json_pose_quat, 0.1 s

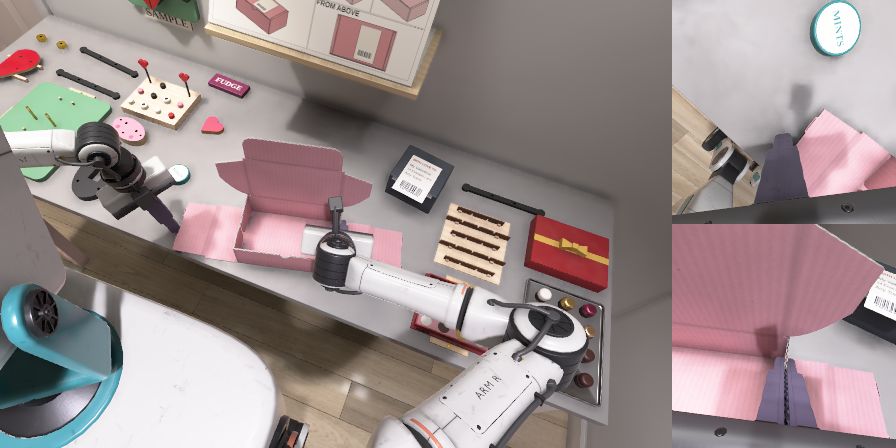R 511 -103 843, 67 14 -73, 21 -98 0, 2. L 389 247 816, 4 -18 -98, 85 -52 13, 0. Base. Camera 90 -192 1601, 48 11 -87, 34 -94 7
{"right": {"position": [0.511, -0.103, 0.843], "rotation": [0.038, -0.924, -0.097, -0.368], "gripper": 0.002}, "left": {"position": [0.389, 0.247, 0.816], "rotation": [0.090, 0.870, 0.484, -0.028], "gripper": 0.000}, "base": [0.000, 0.000, 0.000]}

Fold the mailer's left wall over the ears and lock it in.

{"right": {"position": [0.511, -0.102, 0.838], "rotation": [0.036, -0.927, -0.101, -0.361], "gripper": 0.000}, "left": {"position": [0.393, 0.238, 0.828], "rotation": [0.160, 0.875, 0.455, -0.040]}}
